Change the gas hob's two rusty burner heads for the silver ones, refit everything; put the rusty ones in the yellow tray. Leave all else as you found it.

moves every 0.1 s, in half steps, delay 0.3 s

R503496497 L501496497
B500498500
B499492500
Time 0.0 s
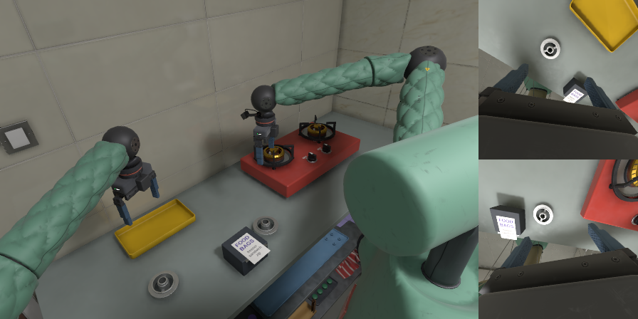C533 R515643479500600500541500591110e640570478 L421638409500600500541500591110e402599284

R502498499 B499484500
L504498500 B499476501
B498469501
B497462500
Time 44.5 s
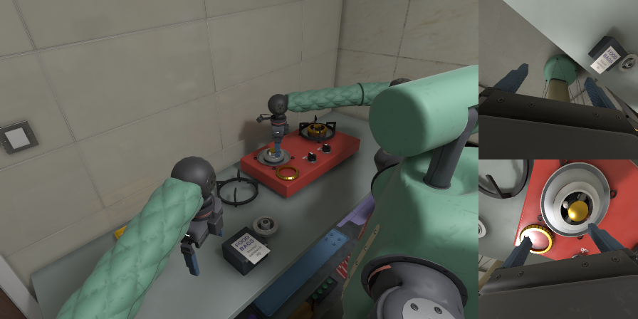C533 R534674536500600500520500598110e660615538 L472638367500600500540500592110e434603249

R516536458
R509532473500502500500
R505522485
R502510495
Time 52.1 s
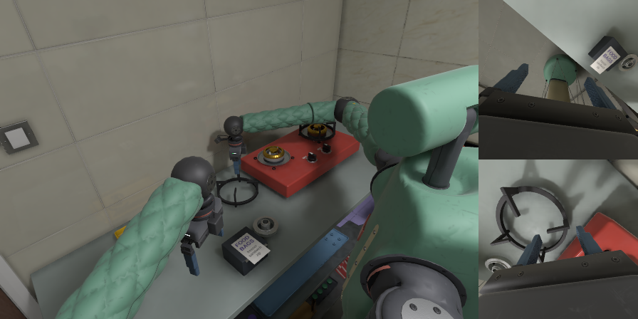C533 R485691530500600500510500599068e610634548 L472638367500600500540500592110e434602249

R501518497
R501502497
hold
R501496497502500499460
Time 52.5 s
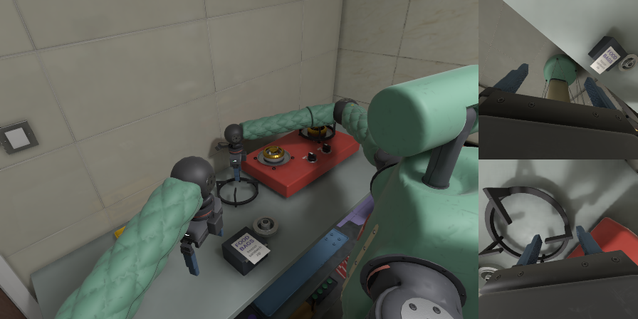C533 R484701530500600500510500599068e610637548 L472638367500600500540500592110e434602249

R501496497502500499460
R501496497500500500460
R499496498500500500490
R499492498500500500490
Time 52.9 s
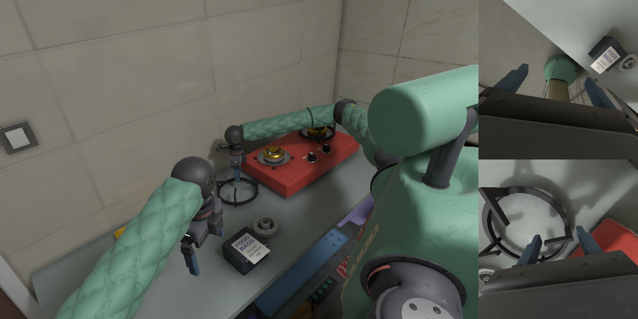C533 R485702530500600500510500599068e610637548 L472638367500600500540500592110e434602249

R501468497501500502490
R501438497
R501408497
R506390500
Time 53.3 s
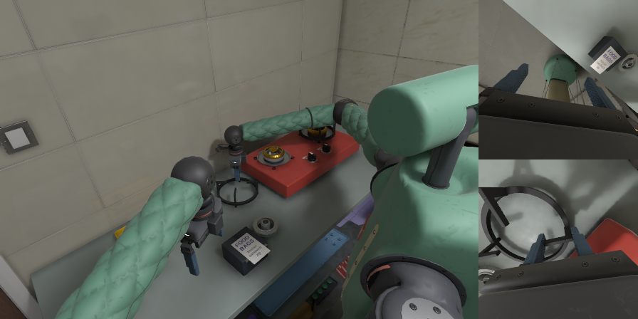C533 R485702530501600501510499599050e609637548 L472638367500600500540500592110e434602249

R519384512
R538394526e524468502
R555414544e540466500
R570428555
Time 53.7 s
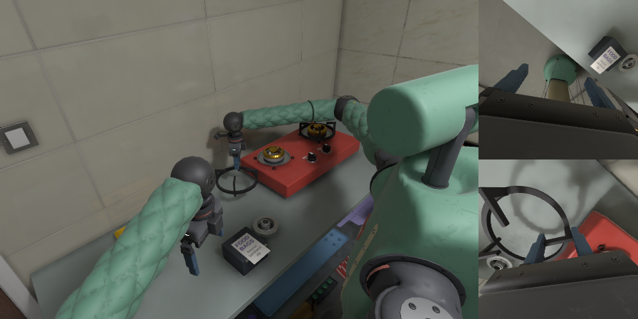C533 R485683531500600502510498600050e610633548 L472638367500600500540500592110e434602249

R577438559
R581444562497500499500
R581460562
R582478565
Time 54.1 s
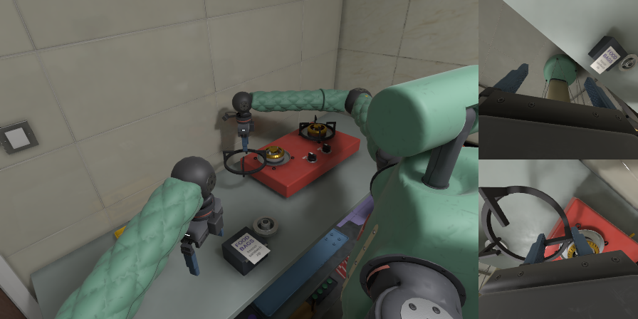C533 R498667541500600502510498600050e622626548 L472638367500600500540500592110e434602249

R582490565
R579498562
R565512548
R552530536
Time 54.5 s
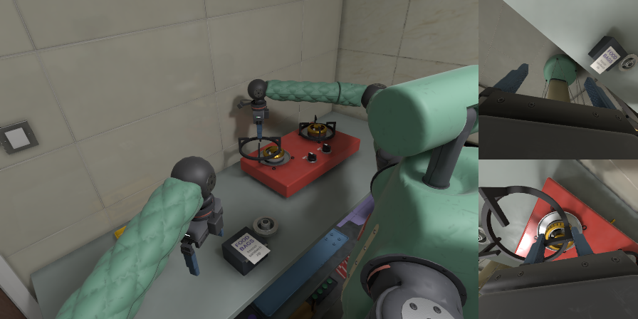C533 R513661554501600502509498600050e638621545 L472638367500600500540500592110e434602248

R534548523
R520556514
R510542503
R504518499
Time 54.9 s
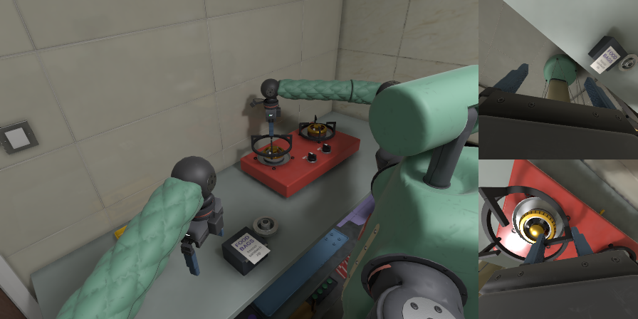C533 R527665566500600502509498600050e651618541 L472638367500600500540500592110e434603248

hold
R502494495
R502492495496500501500
hold
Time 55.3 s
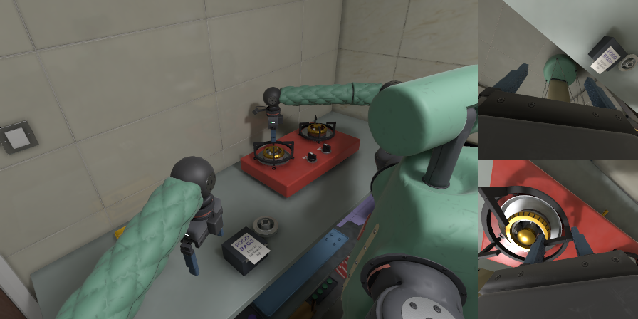C533 R530676568501600502510498600050e654618541 L472638367500600500540500592110e434603248

hold
R499504498493500498500
R499518498490498497500
R499520496
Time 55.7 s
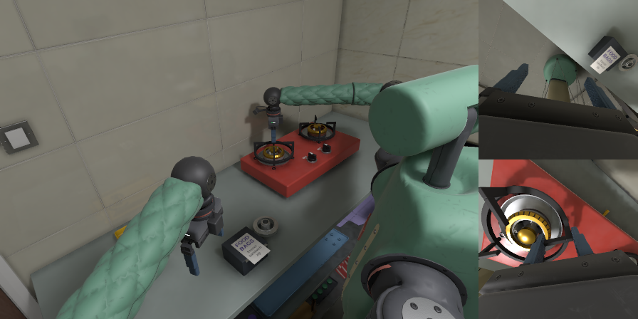C533 R530676568500600501510499600050e654618540 L472638367500600500540500592110e434603248

R500512496
R500502496
hold
R501496497
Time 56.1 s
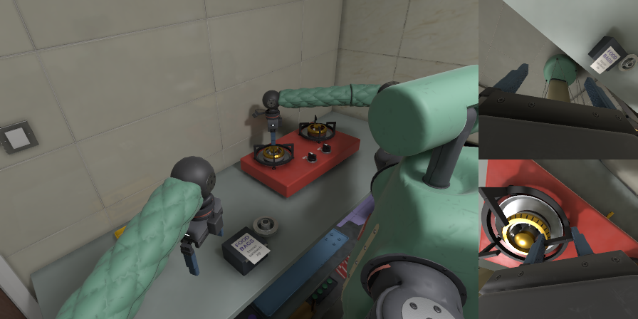C533 R530680568502600498509501600050e653619541 L472638367500600500540500592110e434603248

hold
R501500497500500500518
hold
hold
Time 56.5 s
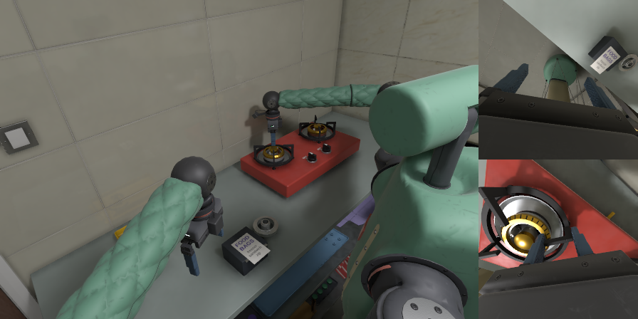C533 R530681568501600498509501600050e652619541 L472638367500600500540500592110e434603248

hold
R501492497
R503468497
R506442500
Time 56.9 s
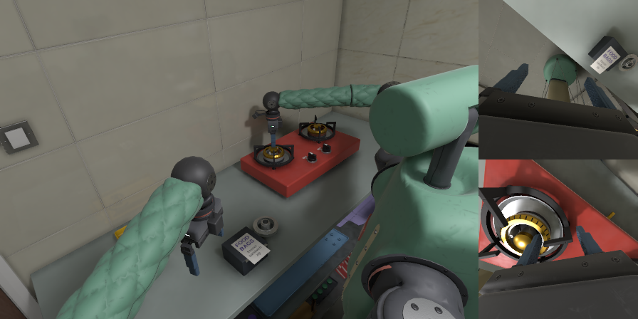C533 R530681568501600499509501600068e652619541 L472638367500600500540500592110e434603249

R525432516
R548440538
R572460554
R583480563
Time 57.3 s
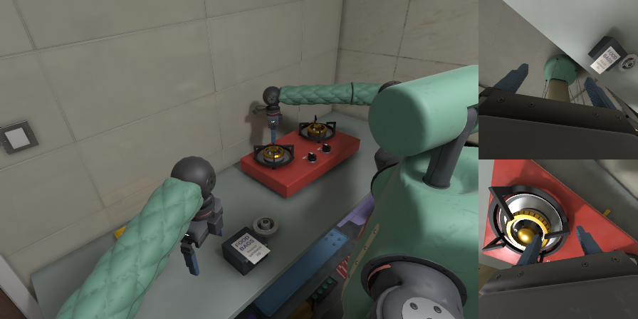C533 R530674569501600498509502600068e653618541 L472638367500600500540500592110e434603248

R587492568e542488482
R585494567501500502500e535498485
R586492570e530496484
R585494567
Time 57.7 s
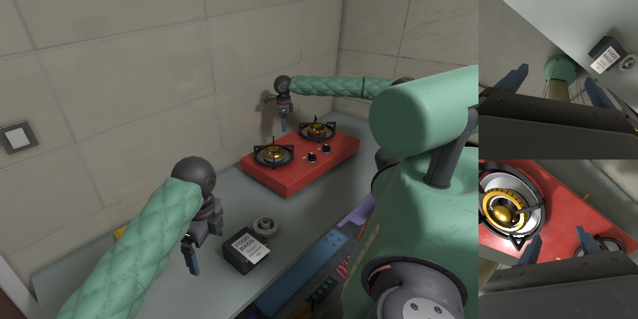C533 R546667581501600498509502600068e662614537 L472638367500600500540500592110e434603249

R587494566
R587492566
R587492568
R582494565
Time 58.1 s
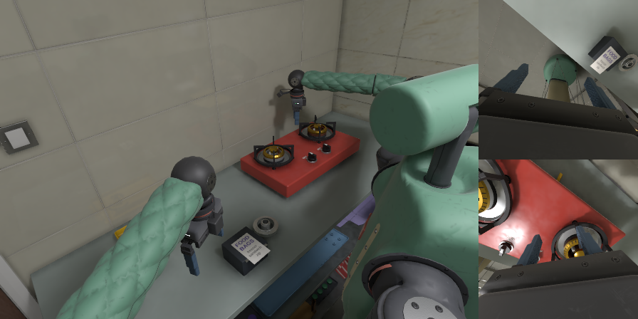C533 R564667597500600498509502600068e671612532 L472638367500600500540500592110e434603248

R576496559503500501500
R566498550
R553504538
R538508528
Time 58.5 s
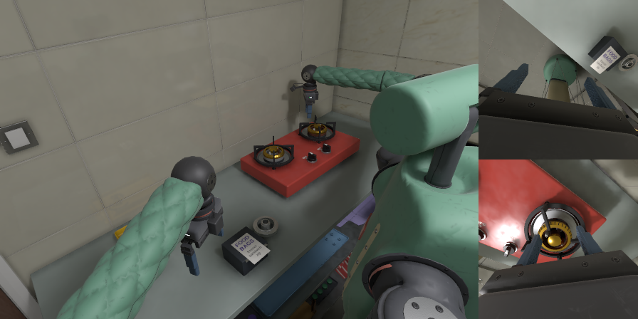C533 R582667612500600498509502600068e677610529 L472638367500600500540500592110e434603248

R523510515
R510510505
hold
R501498497
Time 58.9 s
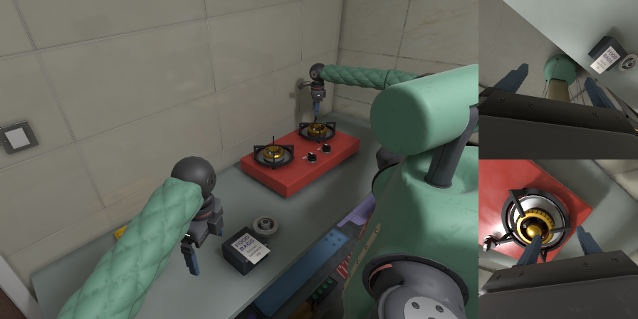C533 R592668620500600499509501600068e679608528 L472638367500600500540500592110e434603248

hold
hold
R503522497502500499500e490514508
R503546497e488512509
R501550497
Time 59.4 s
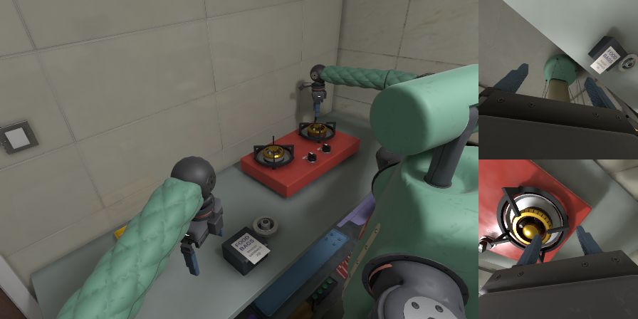C533 R593670621500600499509501600068e679608528 L472638367500600500540500592110e434603248

R501538497
R501518497
hold
hold
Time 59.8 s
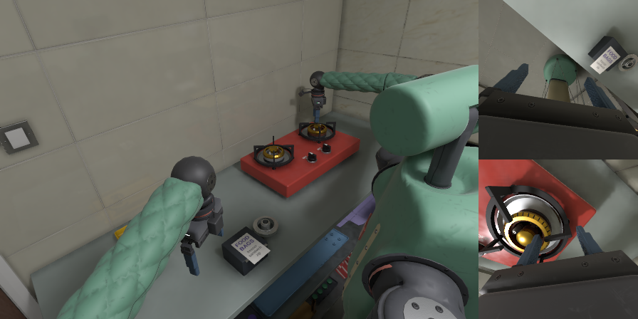C533 R593679621500600499509501600068e679609528 L472638367500600500540500592110e434603248

R500496496502500499460
R501496497502500499460
R501496497500500500460
R501496497500500500460
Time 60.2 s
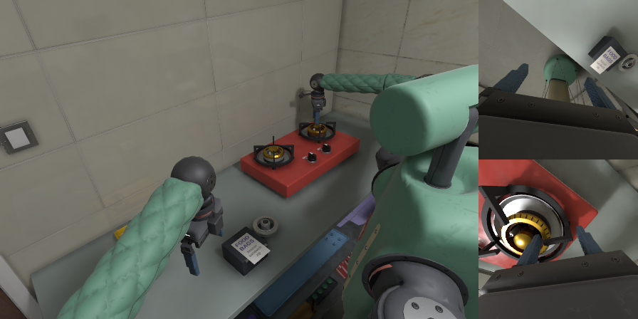C533 R593681621500600500509500600068e678609528 L472638367500600500540500592110e434603248

R501496497500500500490
R501496497500500500490
R501492497500500500490
R501468497
R501440497
R508414499
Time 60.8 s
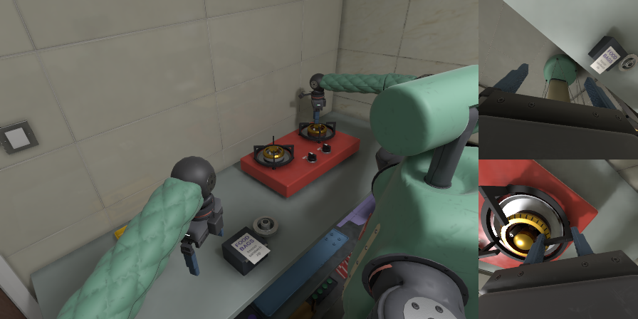C533 R593681621501600500509500600050e679609528 L472638367500600500540500592110e434603248

R520402501
R549420512
R575448523e509502495
R590478530e512502491
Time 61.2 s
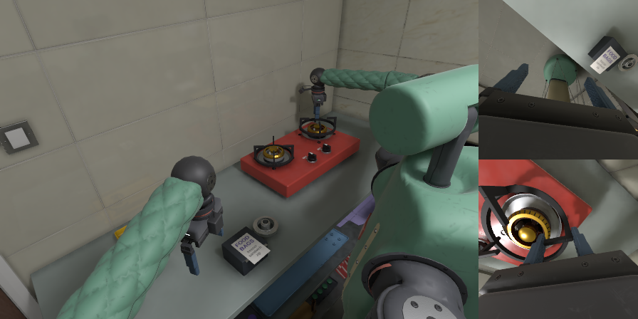C533 R594674621501600501509499600050e680608527 L472638367500600500540500592110e434603248

R595494531e512502491
R594502529
R590506528
R589516527
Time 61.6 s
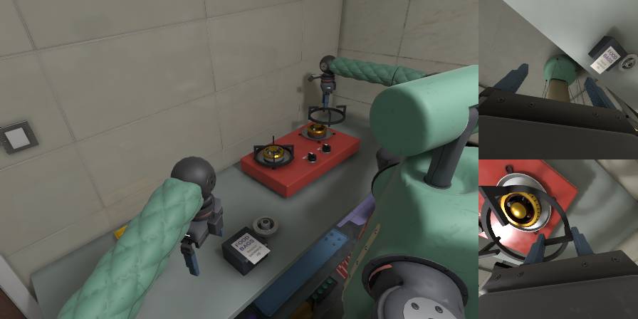C533 R608660626501600501508499600050e684607524 L472638367500600500540500592110e434603248

R586528525
R586536525
R582540525
R572546522
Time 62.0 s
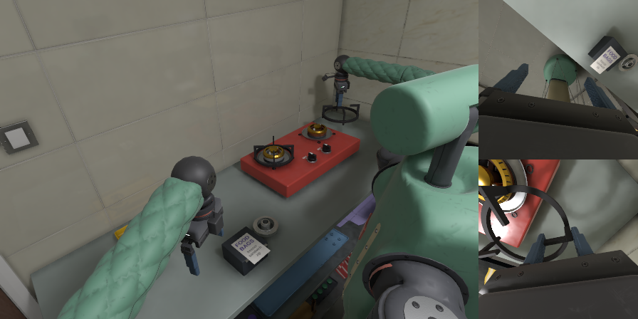C533 R628664633501600501508499600050e688606521 L472638367500600500540500592110e434603248

R559556516
R542566510
R527574505
R513574500
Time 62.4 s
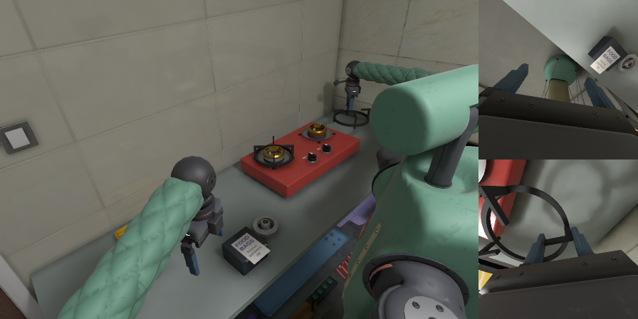C533 R646675640500600501509498600050e689607520 L472638367500600500540500592110e434603248

R503566497
R500546496
R502526495
R502514495
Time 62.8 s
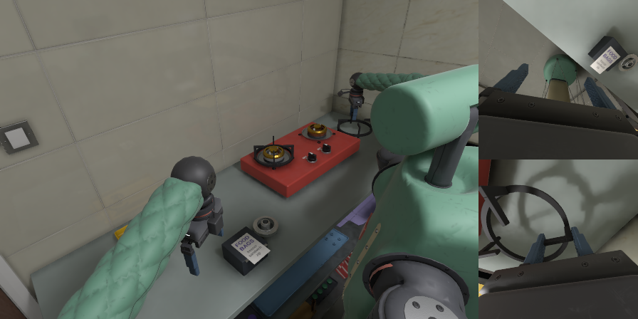C533 R652692642500600502509498600050e687609522 L472638367500600500540500592110e434603248

R500510496496500501518
R499502496e483514511
R499498496e488516509
Re488510509
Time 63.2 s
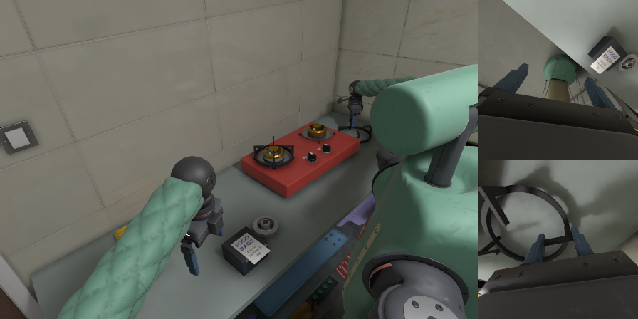C533 R652702642501600502509498600050e685610524 L472638367500600500540500592110e434603248

hold
hold
hold
hold
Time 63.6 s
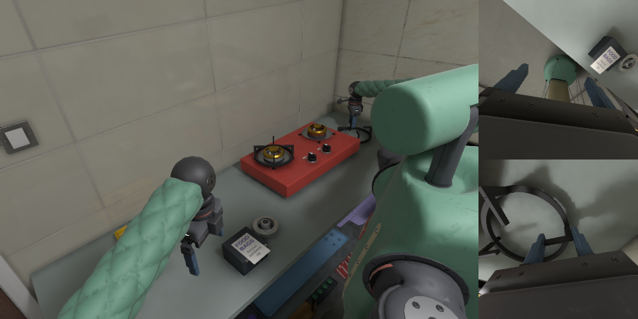C533 R652702642500600500509500600050e684612524 L472638367500600500540500592110e434603248

R501468497
R498440494500500500540
R481426484500500500540
R459428470500500500540
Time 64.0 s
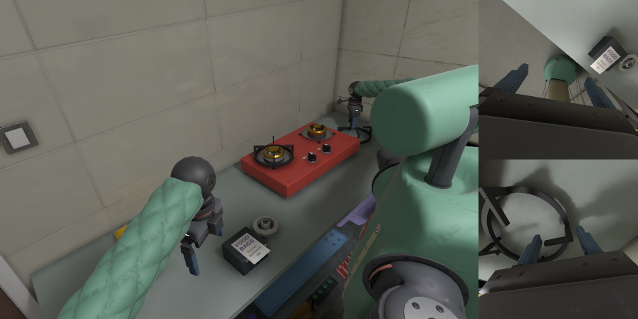C533 R652702642500600500509500600068e684612524 L472638367500600500540500592110e434603248

R440440458500500500525
R426454451
R421464448
R420464447
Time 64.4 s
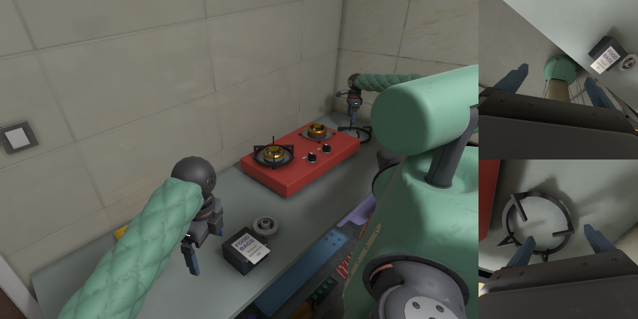C533 R648689639500600500509500600106e688608521 L472638367500600500540500592110e434603248

R420466447e500504500
R420466447
R418468445
R420470447
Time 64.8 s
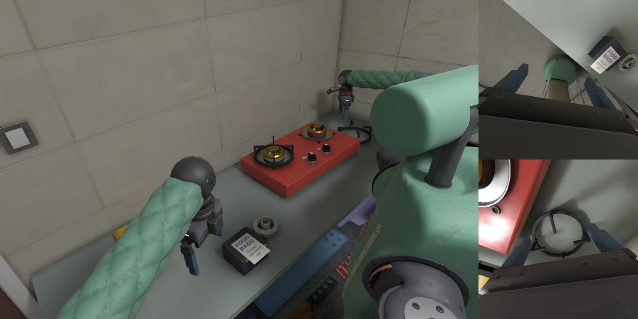C533 R631681628501600500509500600110e691605518 L472638367500600500540500592110e434603248

R420474447
R420478447
R428484450
R436490455e482512515
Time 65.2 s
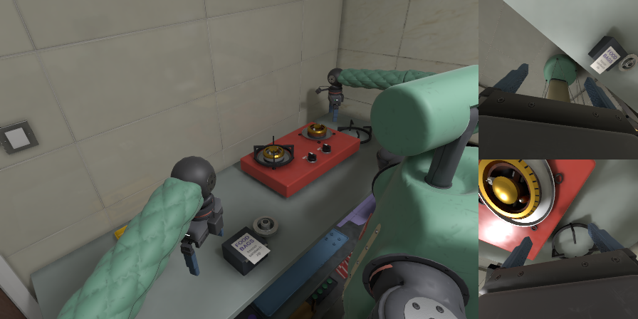C533 R613675617501600500509500600110e691605518 L472638367500600500540500592110e434603248

R451498467
R465504475
R479510484
R493510492
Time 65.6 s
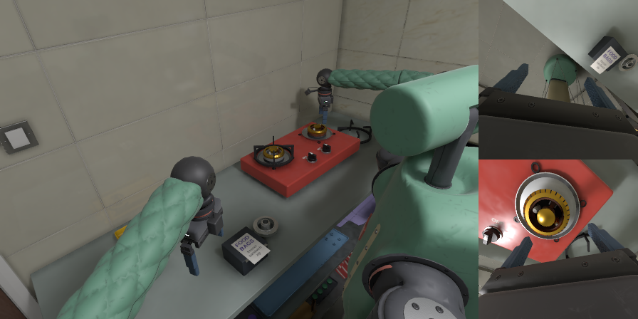C533 R597672607501600500509500600110e689606520 L472638367500600500540500592110e434603248

R498504494
hold
hold
hold
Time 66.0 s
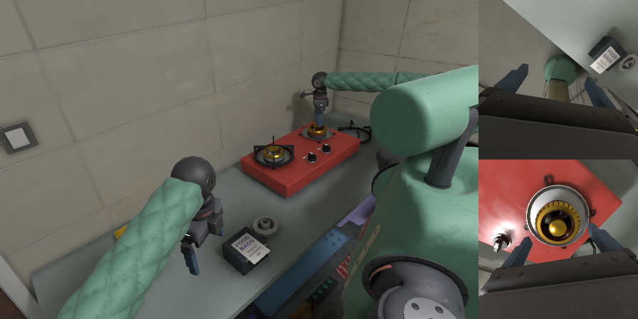C533 R592674603500600500509500600110e688606521 L472638367500600500540500592110e434603248

R499522498
R499546498
R501548497
R501536497
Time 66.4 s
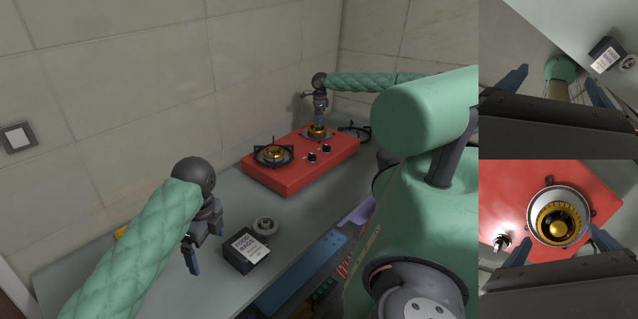C533 R592674603500600500509500600110e688606521 L472638367500600500540500592110e434603248

R501518497503502501500
hold
R503496497500500500500
R501496497500500500460
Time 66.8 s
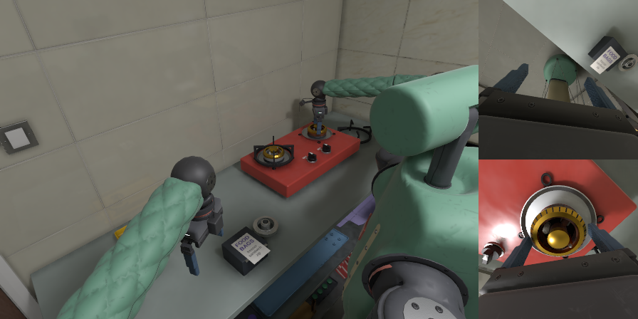C533 R591684603500600500509500600110e686606522 L472638367500600500540500592110e434603248

R501496497500500500460
R501496497500500500460
R501496497500500500490
R501492497500500500490
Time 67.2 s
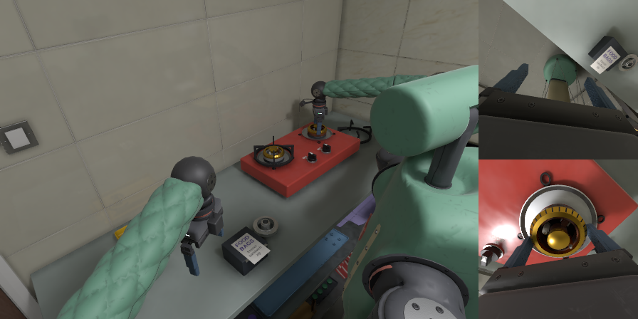C533 R592685603500600500510500600103e686606522 L472638367500600500540500592110e434603248

R501468497500500500490
R504444494e502506499
R527434481
R554440467
R575466455
